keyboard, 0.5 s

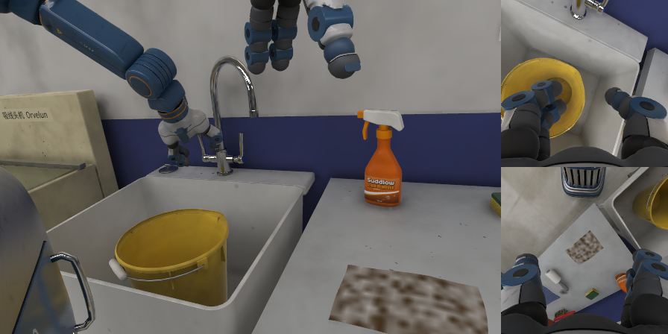R 45 15 350, 0 100 0, -37 0 93, 115, tips 0 -72 116, 15 70 117, -15 70 117. L -146 219 763, 19 85 49, 98 -22 0, 52, tips 0 38 116, 15 -37 118, -15 -36 118. Camera 1243, -4 34 94, 99 11 0

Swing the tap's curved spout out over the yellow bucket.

L> d99 r58 w12 i12 q5 j8 x1
